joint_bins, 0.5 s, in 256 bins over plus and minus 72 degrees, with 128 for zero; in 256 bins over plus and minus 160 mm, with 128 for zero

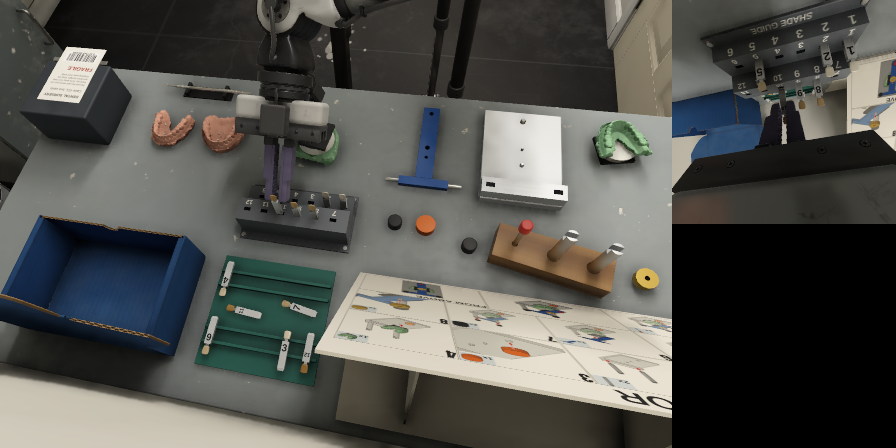R joints -31 104 104 130 142 73 76, 721 -230 85, 76 -17 -63, 21 98 -2, 8. Torso joints 647. Base. Camera 1018 -112 609, -42 -7 -90, 2 100 -9

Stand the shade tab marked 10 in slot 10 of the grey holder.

129 126 131 128 131 128 127 0 128 128 128 128
